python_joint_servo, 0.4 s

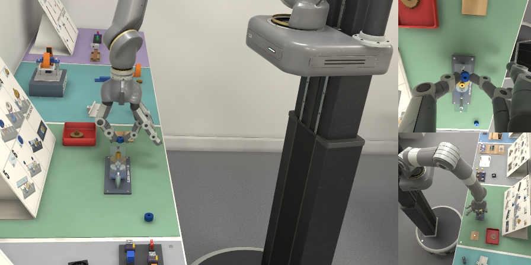R joints 38 58 20 116 -70 22 -138, 476 -146 852, 0 0 -100, -98 19 0, 16, tips 0 -20 175, 30 95 176, 0 19 178, -30 106 171. Torso joints 935. Camera 749 1143 1502, -33 -84 -43, -94 33 10
arm.servo_j([0.659, 1.008, 0.350, 2.019, -1.224, 0.383, -2.412])
arm.gripper.move(0.016)
arm.move_thumb(0.000, -0.020, 0.175)
arm.move_index(0.030, 0.095, 0.176)
arm.move_middle(0.000, 0.019, 0.178)
arm.move_ring(-0.030, 0.106, 0.171)
torso.move(0.935)

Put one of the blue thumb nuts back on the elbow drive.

arm.servo_j([0.665, 1.028, 0.343, 2.006, -1.261, 0.370, -2.454])
arm.gripper.move(0.001)
arm.move_thumb(0.000, -0.010, 0.171)
arm.move_middle(0.000, 0.002, 0.171)
arm.move_ring(-0.030, 0.107, 0.171)
